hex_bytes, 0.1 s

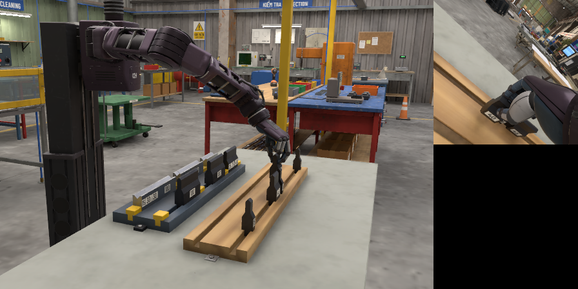R 176 295 1125, 0 100 0, 92 0 -39, 7, tips 13 29 104, 20 49 105, 6 49 105, -8 34 48, -18 34 43. Base. Camera 404, 0 22 98, 100 -2 0

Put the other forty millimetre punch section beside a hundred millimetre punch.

75374D7DA800800800FFF800800800800800800800800800800800800800800800800800800
